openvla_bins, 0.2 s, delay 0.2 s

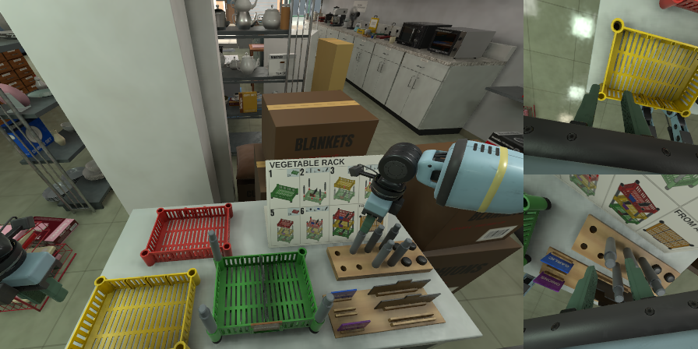R 296 134 583, 0 77 64, 63 -49 60, 40. L -433 246 426, 0 77 63, 100 -6 7, 32. Base. Head -7 40. Camera 657, 0 -77 -64

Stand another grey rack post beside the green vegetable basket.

127 136 134 128 129 129 92 128 128 128 128 128 128 74 128 128 128 128 128
